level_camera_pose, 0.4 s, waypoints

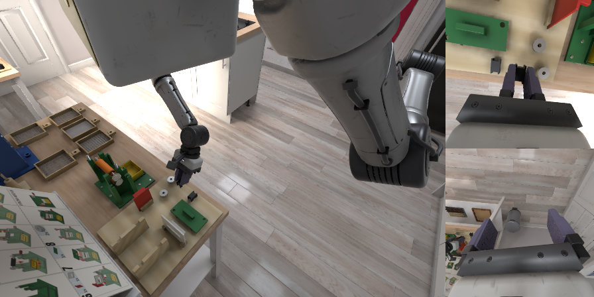R 476 406 518, -2 100 7, 91 5 -41, 94. L -130 651 472, -30 88 -36, -78 0 63, 18. Base. Camera 721, 2 72 69, 100 -3 0
R619602380498600507591505459094 L467663368470588464422500563018 B500500500

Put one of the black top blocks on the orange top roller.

L466639368471588463422501563000
